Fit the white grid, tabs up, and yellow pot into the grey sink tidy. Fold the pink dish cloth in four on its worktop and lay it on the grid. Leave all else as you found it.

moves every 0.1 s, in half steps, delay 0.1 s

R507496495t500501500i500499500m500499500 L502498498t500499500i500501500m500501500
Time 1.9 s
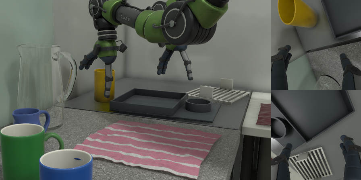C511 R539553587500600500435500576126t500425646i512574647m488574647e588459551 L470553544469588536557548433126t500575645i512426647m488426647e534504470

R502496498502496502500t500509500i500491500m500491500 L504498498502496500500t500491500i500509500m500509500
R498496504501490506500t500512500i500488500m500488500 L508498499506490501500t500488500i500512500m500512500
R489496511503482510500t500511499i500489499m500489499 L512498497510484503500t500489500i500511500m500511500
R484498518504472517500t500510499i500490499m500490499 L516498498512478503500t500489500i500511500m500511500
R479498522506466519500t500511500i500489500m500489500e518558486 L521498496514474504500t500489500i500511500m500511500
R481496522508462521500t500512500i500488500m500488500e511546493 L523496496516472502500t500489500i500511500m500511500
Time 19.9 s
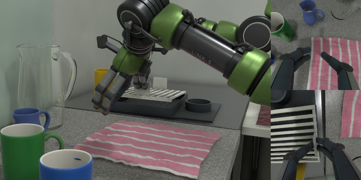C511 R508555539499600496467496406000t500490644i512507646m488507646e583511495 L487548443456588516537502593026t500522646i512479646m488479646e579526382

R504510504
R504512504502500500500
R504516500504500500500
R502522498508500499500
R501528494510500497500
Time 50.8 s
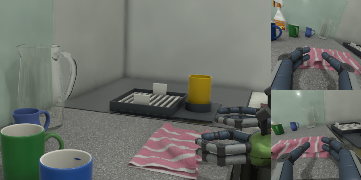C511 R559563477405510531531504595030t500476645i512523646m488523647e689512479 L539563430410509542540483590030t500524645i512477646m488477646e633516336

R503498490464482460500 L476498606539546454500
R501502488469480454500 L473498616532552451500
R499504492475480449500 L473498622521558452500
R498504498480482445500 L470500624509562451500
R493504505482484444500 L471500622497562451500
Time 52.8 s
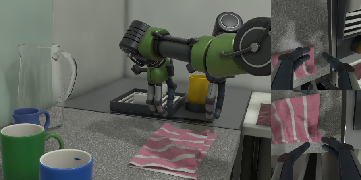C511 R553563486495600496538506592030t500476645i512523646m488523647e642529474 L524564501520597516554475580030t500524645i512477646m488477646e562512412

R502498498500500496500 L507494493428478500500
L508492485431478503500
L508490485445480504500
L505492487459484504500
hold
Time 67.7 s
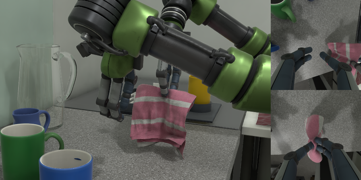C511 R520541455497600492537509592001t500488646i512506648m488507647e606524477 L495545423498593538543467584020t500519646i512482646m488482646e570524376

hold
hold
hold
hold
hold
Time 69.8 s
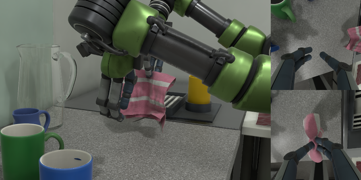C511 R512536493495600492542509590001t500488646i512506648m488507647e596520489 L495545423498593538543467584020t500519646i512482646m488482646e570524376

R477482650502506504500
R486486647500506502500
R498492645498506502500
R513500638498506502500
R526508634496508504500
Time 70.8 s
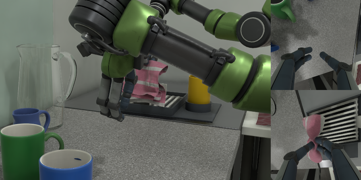C511 R513537548491599488548515587001t500488646i512506647m488507647e590508515 L495545424498593538543467584020t500519646i512482646m488482646e571524376

R529558584498490502500
R524560573500490502500
R522564561504490500500
R519566550506490499500
R516568542508490499500
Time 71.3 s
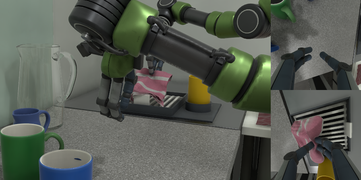C511 R518549564490599486543517589001t500488646i512506647m488507647e590502525 L495545424498593538543467584020t500519646i512482646m488482646e571524376

R514570538508490497500
R512568536510490497500
R511560529508492497500
R510548523508494499500
R507530513
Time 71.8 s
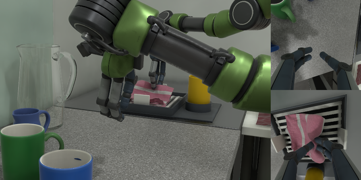C511 R520563573493599491537511592001t500488646i512506647m488507647e588496530 L495545424498593538543467584020t500519646i512482646m488482646e571524376

R505514507
R504504500
hold
hold
hold
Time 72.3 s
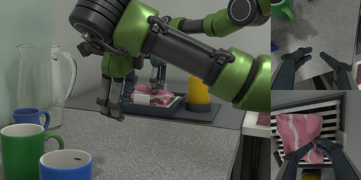C511 R521567575493599493536509593001t500488646i512506647m488507647e587494532 L495545424498593538543467584020t500519646i512482646m488482646e571524376

hold
hold
R501496494
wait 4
R503496494m500494498
R501494492t500503498i500499498m500499499
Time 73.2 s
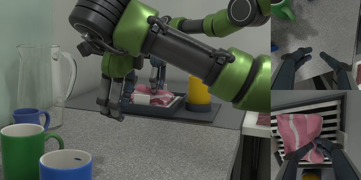C511 R520567574493599493536509593001t500488646i512506647m488507647e587494531 L495545424498593538543467584020t500519646i512482646m488482646e571524376

R501492490t500494499i500509499m500509500
R499490490t500489500i500516499m500515500
R501480492502500502500t500488501i500516500m500515500
R501464492506500505500
R503444494509500507500t500497500i500505500m500504500
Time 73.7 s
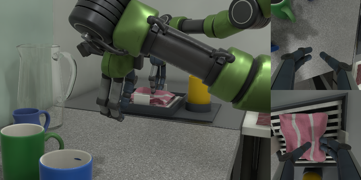C511 R520565573492599493536509593026t500478646i512520646m488521647e588496530 L495545424498593538543467584020t500519646i512482646m488482646e571524376

R506430497513500511500t500497500i500503500m500503500
R515420506518498520500t500490500i500510500m500510500
R527418513521498528500
R536422520526498535500
R542432525526498539500
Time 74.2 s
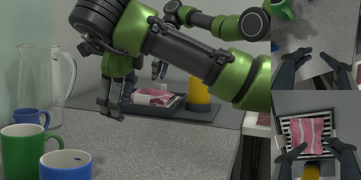C511 R522551575480598504535503594046t500468646i512531647m488531647e594505524 L495545424498593538543467584020t500519646i512482646m488482646e571524376

R540444522524498535500
R532458518519498528500
R521474510512500517500
R510486505
hold
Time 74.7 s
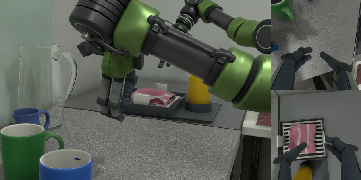C511 R528542579461591517534497594049t500466646i512533647m488533647e604513519 L495545424498593538543467584020t500519646i512482646m488482646e570524376

hold
hold
hold
hold
hold
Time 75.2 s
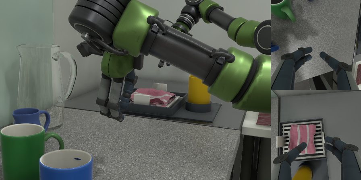C511 R528542579461590517534497594049t500466646i512533647m488533647e605513519 L495545424498593538543467584020t500519646i512482646m488482646e570524376

hold
hold
hold
hold
hold
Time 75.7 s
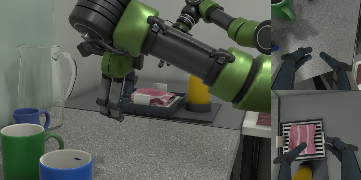C511 R528542579461590517534497594049t500466646i512533647m488533647e605513519 L495545424498593538543467584020t500519646i512482646m488482646e571524376

done
